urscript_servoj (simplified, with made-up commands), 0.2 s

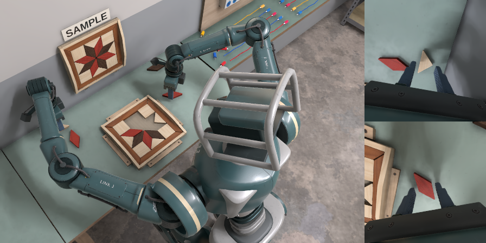R joints 116 33 -118 102 -71 73 29, 452 -139 28, 0 0 -100, 54 -84 0, 46. L joints 93 33 -87 53 -91 95 106, 608 298 42, 0 0 -100, 100 -7 0, 43. Torso joints 253. Base. Camera -122 422 1051, 36 -40 -84, -67 -74 6
right: servoj([2.0214, 0.5747, -2.0634, 1.7856, -1.2364, 1.2797, 0.4978])
right: rq_move(147)
left: servoj([1.6228, 0.5780, -1.5184, 0.9245, -1.5804, 1.6602, 1.8454])
left: rq_move(154)
set_torso([0.253])
set_base([0.000, 0.000, 0.0000])

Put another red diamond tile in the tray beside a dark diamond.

right: servoj([2.0107, 0.5776, -2.0701, 1.7961, -1.2577, 1.2596, 0.5081])
